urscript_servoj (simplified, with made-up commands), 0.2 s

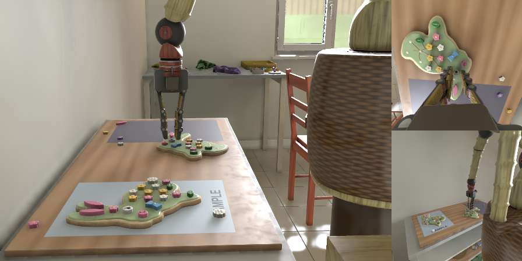R joints -6 31 40 87 0 21 -114, 573 57 55, 1 0 -100, 87 49 1, 22. Torso joints 368. Base. Camera 118 1092 353, 33 -91 -25, -94 -34 -1
servoj([-0.1026, 0.5489, 0.6920, 1.5143, -0.0002, 0.3671, -1.9855])
rq_move(213)
set_torso([0.368])
set_base([0.000, 0.000, 0.0000])

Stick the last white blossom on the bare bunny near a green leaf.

servoj([-0.1072, 0.5532, 0.6711, 1.4971, -0.0074, 0.4112, -1.9918])
rq_move(204)
set_base([0.000, 0.000, 0.0001])
